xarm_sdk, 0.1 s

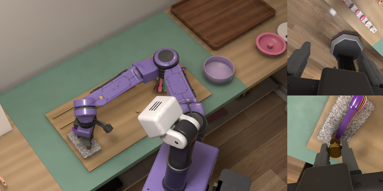R 441 -215 87, 0 0 -100, 17 -99 0, 26. L 520 266 326, 0 0 -100, 0 -100 0, 94. Base. Camera -48 624 1655, 19 -57 -80, -93 -37 4
right.set_servo_cartesian([441.1, -215.2, 87.1, -180.0, 0.1, 9.5])
right.set_gripper_position(239)
left.set_servo_cartesian([520.3, 265.7, 325.6, -180.0, 0.0, 0.0])
left.set_gripper_position(850)
base.move(0.0, 0.0, 0.0)

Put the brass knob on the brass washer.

right.set_servo_cartesian([441.2, -215.2, 85.9, -180.0, 0.1, 9.4])
right.set_gripper_position(2)
left.set_servo_cartesian([520.3, 266.0, 325.5, -180.0, 0.0, 0.0])
